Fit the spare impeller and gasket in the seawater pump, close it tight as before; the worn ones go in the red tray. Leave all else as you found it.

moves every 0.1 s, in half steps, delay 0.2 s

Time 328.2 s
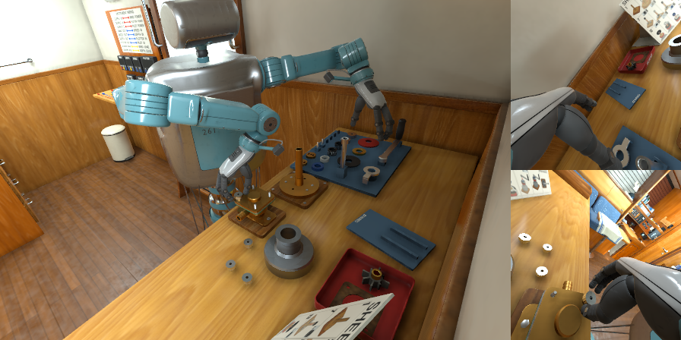C533 R478616400500600500416500445032t515523624i524570625m507570625e442539386 L577589431500600500456500590096t515512623i524394624m506394625e582554523

R500498500500390500500
R500500500500390500500e450482479
R502500499500390500500
R502500499500388500500
R502500499500388500500
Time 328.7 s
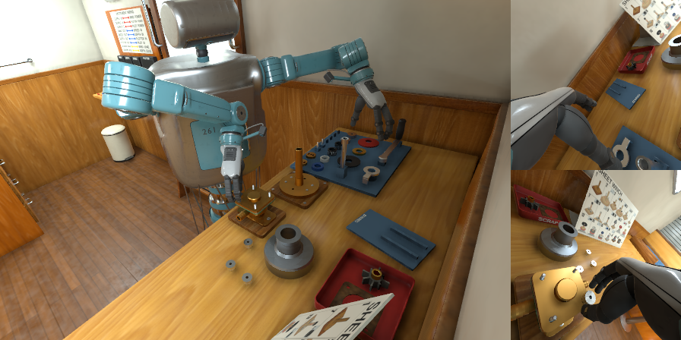C533 R478616400500600500493500400032t515523624i524570625m507570625e434534384 L577589431500600500456500590096t515512623i524394624m506394625e582554523

R501500502502390499500
R500500500502390499500e389488483
R500502500500388500500
R500504500500390500500t500502500i500498500m500497500
R501506497502406499500t500505500i500496500m500495500e453486506
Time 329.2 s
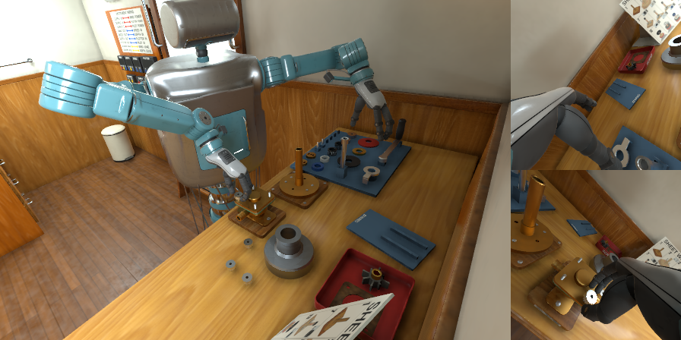C533 R478616400499600500582501443032t515523624i524570625m507570625e410530378 L577589431500600500456500590096t515512623i524394624m506394625e582554523

R501506497501430497500i500496500m500495500e480492505
R503504497501460497500t500504500i500496500m500495500
Rt500504500i500496500m500499500
Rt500504500i500496500
Rt500499500i500495500
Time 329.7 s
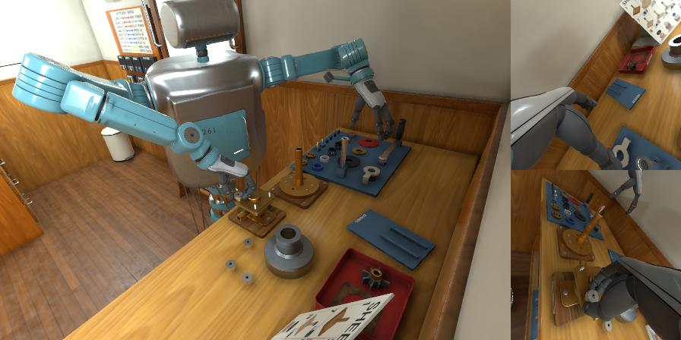C533 R478618400500600500600500505021t516528624i524564625m507565625e400526379 L577589431500600500456500590096t515512623i524394624m506394625e582554523

R500500500500504500500t500501500i500499500m500499500
R500500500500522500500t501513496i499495498m499493497
R500502500500548500500t502524491i498490496m499488495
R499502498500576500500t502523492m499490496
R501500497500598500500t503523492i498490496m500490496e548546486
